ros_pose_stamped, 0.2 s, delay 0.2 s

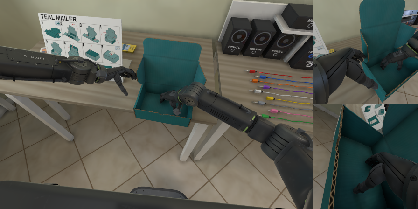R 515 -12 814, 0 2 -100, 66 75 2, 77, tips 13 -5 104, 18 84 105, 3 85 105, -10 84 102, -23 83 88. L 513 147 953, -12 -59 -80, -96 28 -6, 77, tips 12 5 104, 18 -85 105, 3 -84 105, -11 -84 102, -23 -84 88. Base. Head 5 55. Camera 120 6 1399, 57 5 -82, 9 -100 0
right_pose: {position: {x: 0.5152, y: -0.0122, z: 0.8136}, orientation: {x: -0.353, y: -0.936, z: -0.012, w: 0.002}}
right_gripper: {position: 0.0771}
right_thumb: {thumb_x: 0.0126, thumb_y: -0.0055, thumb_z: 0.1044}
right_index: {index_x: 0.0177, index_y: 0.0839, index_z: 0.1052}
right_middle: {middle_x: 0.0034, middle_y: 0.0845, middle_z: 0.1048}
right_ring: {ring_x: -0.0102, ring_y: 0.0843, ring_z: 0.1024}
right_little: {little_x: -0.0232, little_y: 0.0834, little_z: 0.0882}
left_pose: {position: {x: 0.5133, y: 0.1473, z: 0.9530}, orientation: {x: 0.561, y: -0.764, z: 0.213, w: 0.237}}
left_gripper: {position: 0.0772}
left_thumb: {thumb_x: 0.0124, thumb_y: 0.0054, thumb_z: 0.1045}
left_index: {index_x: 0.0185, index_y: -0.0846, index_z: 0.1047}
left_middle: {middle_x: 0.0033, middle_y: -0.0842, middle_z: 0.1051}
left_ring: {ring_x: -0.0107, ring_y: -0.0844, ring_z: 0.1023}
left_little: {little_x: -0.0231, little_y: -0.0837, little_z: 0.0881}
base: {forward: 0.0000, left: 0.0000, turn_left: 0.000}
head: {pan: 0.091, tilt: 0.968}

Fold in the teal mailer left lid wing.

right_pose: {position: {x: 0.5117, y: -0.0155, z: 0.8138}, orientation: {x: -0.398, y: -0.917, z: -0.027, w: 0.000}}
right_gripper: {position: 0.0730}
right_thumb: {thumb_x: 0.0144, thumb_y: 0.0016, thumb_z: 0.1057}
right_index: {index_x: 0.0178, index_y: 0.0841, index_z: 0.1051}
right_middle: {middle_x: 0.0032, middle_y: 0.0900, middle_z: 0.1056}
right_ring: {ring_x: -0.0102, ring_y: 0.0845, ring_z: 0.1024}
right_little: {little_x: -0.0232, little_y: 0.0836, little_z: 0.0880}
left_pose: {position: {x: 0.5329, y: 0.2005, z: 0.9700}, orientation: {x: 0.525, y: -0.750, z: 0.305, w: 0.264}}
left_gripper: {position: 0.0775}
left_thumb: {thumb_x: 0.0125, thumb_y: 0.0053, thumb_z: 0.1045}
left_index: {index_x: 0.0175, index_y: -0.0846, index_z: 0.1047}
left_middle: {middle_x: 0.0036, middle_y: -0.0838, middle_z: 0.1052}
left_ring: {ring_x: -0.0106, ring_y: -0.0845, ring_z: 0.1023}
left_little: {little_x: -0.0231, little_y: -0.0846, little_z: 0.0880}
